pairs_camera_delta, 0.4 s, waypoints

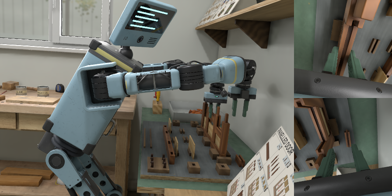R 413 71 1215, -6 98 19, 100 6 1, 35. L 348 93 1422, -7 98 18, -100 -6 -1, 21. Base. Camera 504, 6 -98 -18

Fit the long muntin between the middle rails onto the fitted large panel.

R: position x=+0 y=+0 z=+0 rotation rx=+0.0 ry=-0.1 rz=+0.1 | L: position x=-2 y=+31 z=+6 rotation rx=-0.1 ry=+0.0 rz=-0.1 grip=-21 | base forward=+0 left=+0 turn_left=+0.0
